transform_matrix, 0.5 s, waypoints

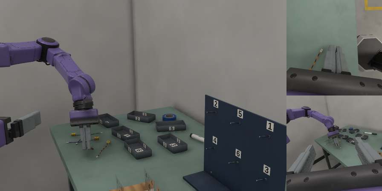R 507 -88 282, -15 99 -7, 99 15 3, 94. L 440 281 48, 24 -38 -89, -85 -53 0, 5. Camera 1020 -601 510, -37 89 -27, 93 37 -3
right matrix: -0.036 0.988 -0.151 0.507 0.065 0.153 0.986 -0.088 0.997 0.026 -0.070 0.282; gripper: 0.094
left matrix: 0.472 -0.848 0.241 0.440 -0.758 -0.530 -0.380 0.281 0.450 -0.003 -0.893 0.048; gripper: 0.005

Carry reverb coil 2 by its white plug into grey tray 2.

right matrix: -0.037 0.988 -0.151 0.506 0.066 0.153 0.986 -0.088 0.997 0.026 -0.070 0.281
left matrix: 0.774 -0.474 0.420 0.423 -0.417 -0.881 -0.224 0.362 0.476 -0.002 -0.879 0.156; gripper: 0.000
